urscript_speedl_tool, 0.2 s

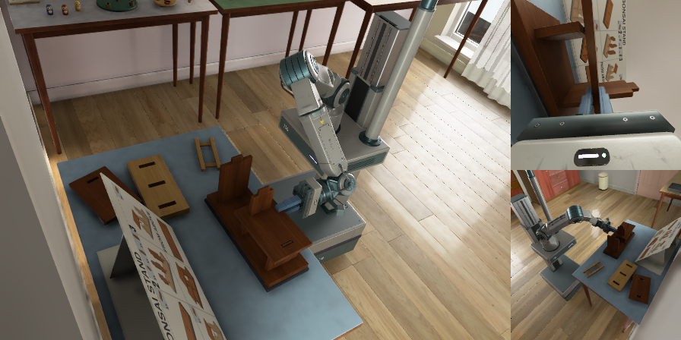R 181 834 722, -85 3 -53, -5 -100 2, 11. Base. Camera 939, 9 69 72, 99 -14 0

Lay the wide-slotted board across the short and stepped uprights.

speedl(in_tool([-0.003, -0.003, -0.003, 0.03, 0.00, -0.01]), a=5)
rq_move(136)
set_base([0.000, 0.000, 0.00])
